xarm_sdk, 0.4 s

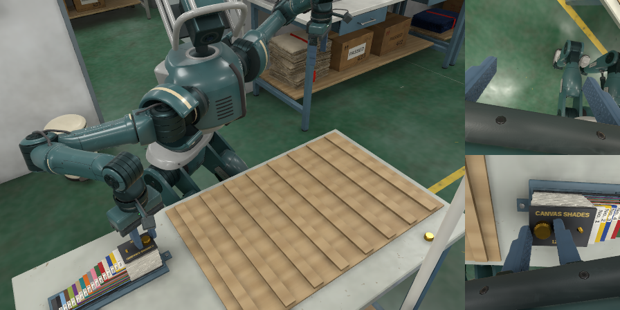R 151 -490 900, 0 -1 -100, -24 -97 1, 29. L 273 359 1014, 0 1 -100, 1 -100 -1, 110. Base. Camera 615 -836 1570, -40 66 -63, 88 48 -6
right.set_servo_cartesian([150.7, -490.4, 900.1, 179.6, -0.1, -13.9])
right.set_gripper_position(222)
left.set_servo_cartesian([273.4, 359.2, 1013.9, -179.6, -0.3, 0.5])
left.set_gripper_position(850)
base.move(0.0, 0.0, 0.0)

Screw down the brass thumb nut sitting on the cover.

right.set_servo_cartesian([150.6, -490.4, 900.9, 179.6, -0.1, -13.8])
right.set_gripper_position(0)
left.set_servo_cartesian([273.4, 359.2, 1013.8, -179.6, -0.3, 0.4])
base.move(0.0, 0.1, 0.0)
